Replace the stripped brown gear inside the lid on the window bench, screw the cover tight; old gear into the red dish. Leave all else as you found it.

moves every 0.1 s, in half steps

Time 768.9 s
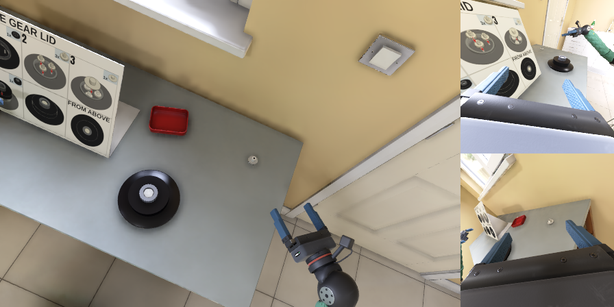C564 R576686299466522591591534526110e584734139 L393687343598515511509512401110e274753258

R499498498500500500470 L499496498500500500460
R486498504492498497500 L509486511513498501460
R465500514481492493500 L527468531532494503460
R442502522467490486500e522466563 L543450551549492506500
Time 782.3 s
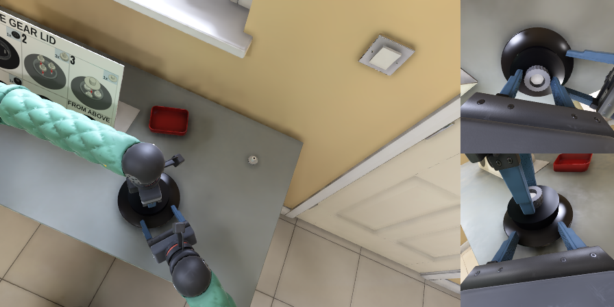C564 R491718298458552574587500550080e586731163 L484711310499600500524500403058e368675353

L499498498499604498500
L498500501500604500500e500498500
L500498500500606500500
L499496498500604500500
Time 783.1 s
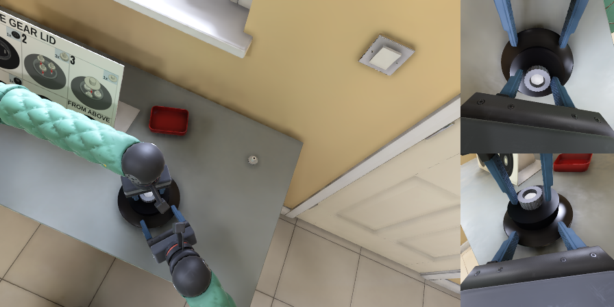C564 R491718298458552574587500550080e585730162 L484711310500600500403500478058e367674353

L497498499502602499500
L500498500502604499500
L500498500500596500500
L499498498500560500500
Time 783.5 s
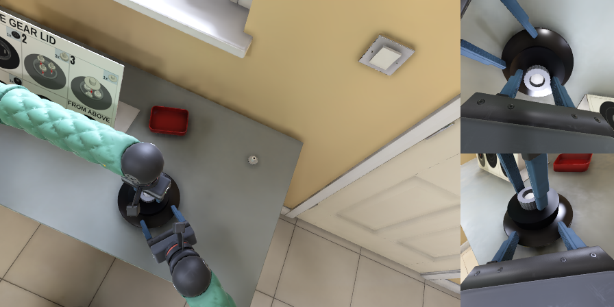C564 R491718298458552574587500550080e585730162 L484711311500600500412500548058e367675353

L499498498500522500500
hold
L500498500500500500460
L499498498500498500460
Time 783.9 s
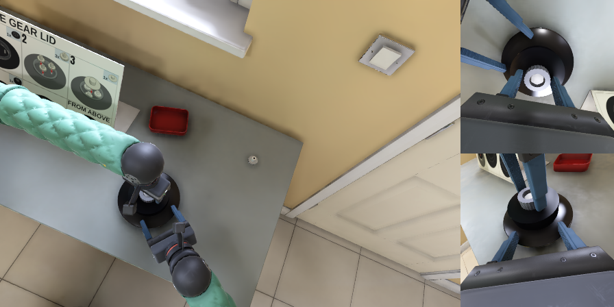C564 R491718298458552574587500550080e585730162 L484711311500600500414500551058e367675353

L499498498500498500460
L497498499500500500460
L499498498500500500490
L500498500500500500490
L500498500500492500490
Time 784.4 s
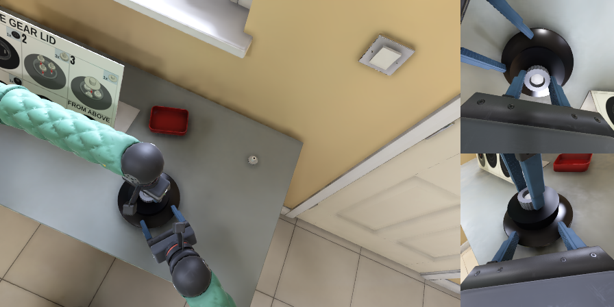C564 R491718298458552574587500550080e585730162 L484711310500600500414500551046e367675353

L499498498500454500500e500498500
L499498498500412500500
L499498498500394500500
L499498498500388500500
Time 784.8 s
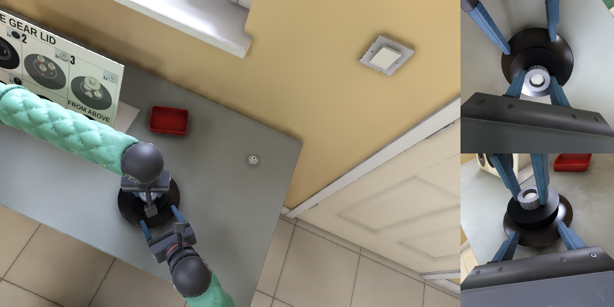C564 R491718298458552574587500550080e585730162 L484711310500600500401500488046e367674353

L499498498500390500500e504504500
L497498499500390500500
L497498499498392501500
L497498499498392501500e500500500
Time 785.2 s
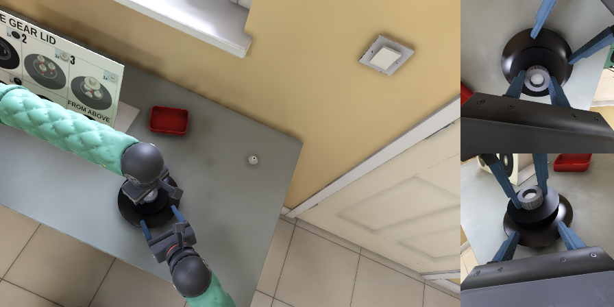C564 R491718298458552574587500550080e585730162 L484711310500600500443500418046e367675353

L499498498498390501500
L499498498498390501500
L499498498498392501500
L497498499498392501500
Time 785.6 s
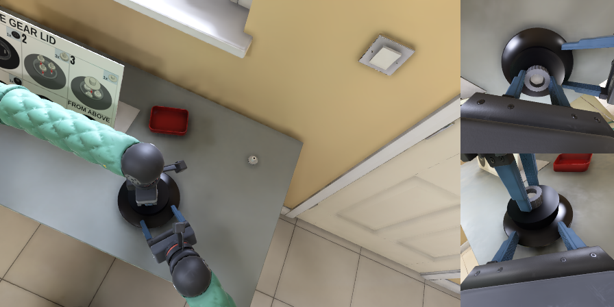C564 R491718298458552574587500550080e585730162 L484711310500600500523500403046e367675353

L497498499498390501500
L499498498498390501500e504500500
L499498498500390500500
L499498498500392500500
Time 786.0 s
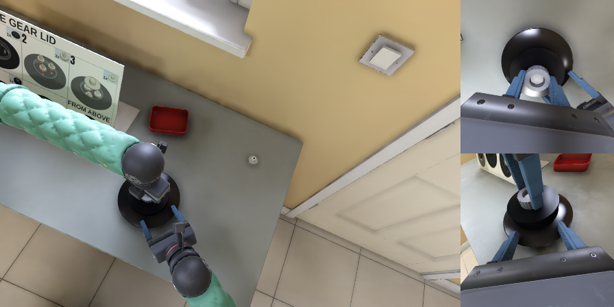C564 R491718298458552574587500550080e586731162 L484711310500600500587500451046e367674353

L499498498500390500500
L499498498500388500500
L499498498500390500500
L499498498500394500512e498502501
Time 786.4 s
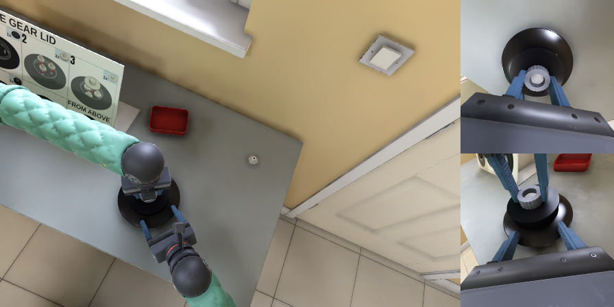C564 R491718298458552574587500550080e586730162 L484711310500600500595500532046e368675353

L499498498500418500500
L499498498500446500500
L500498500500474500500
hold
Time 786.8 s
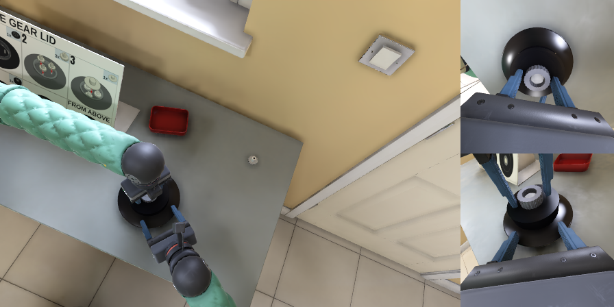C564 R491718298458552574587500550080e585730162 L484711310500600500578500562058e367675353

hold
L497498499
hold
hold
hold
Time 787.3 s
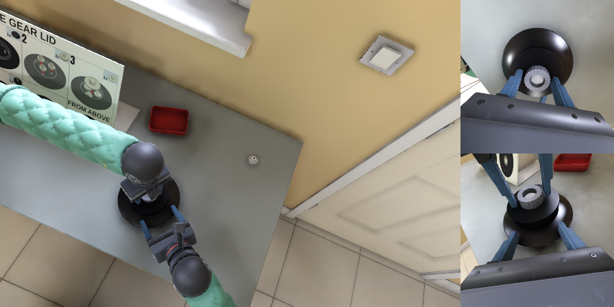C564 R491718298458552574587500550080e585730162 L484711310500600500578500562058e367675353

L499498498500544500500
L499498498500590500500
L500498500500602500500
L500498500500604500500e498500501
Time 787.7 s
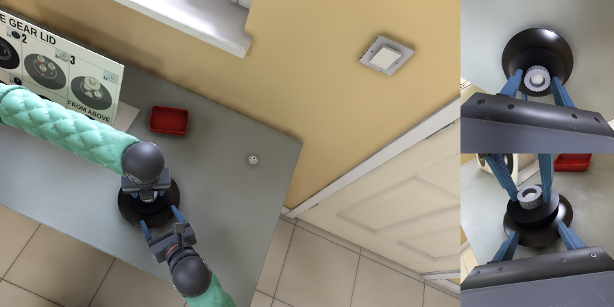C564 R491718298458552574587500550080e585730162 L484711311499600500600501505058e367675353

L499498498499604498500
L499498498499606498500
L499500498502606499500
L500496500502606499500
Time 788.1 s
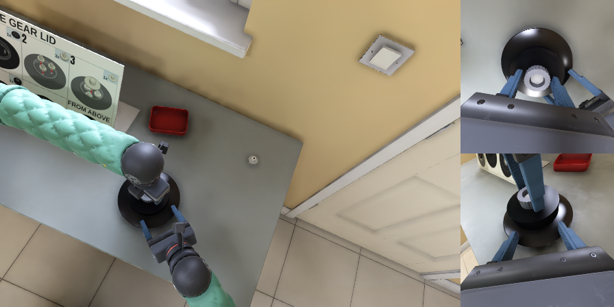C564 R491718298458552574587500550080e585730162 L484711310500600500573500432058e367675353

L499496498500604500500
L497498499500606500500e498498501
L497498499500604500500
L500498500500606500500
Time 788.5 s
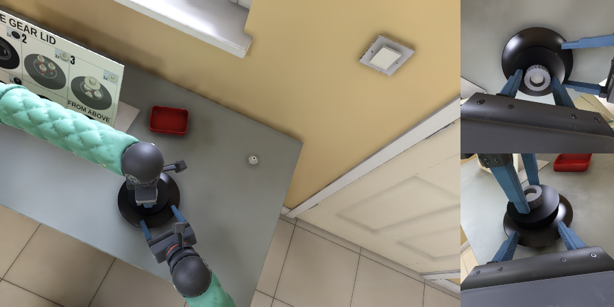C564 R491718298458552574587500550080e585730162 L484710310500600500501500400058e367674353

L500498500500604500500
L499498498500602500500
L499498498500606500500
L499498498500606500500e503498501
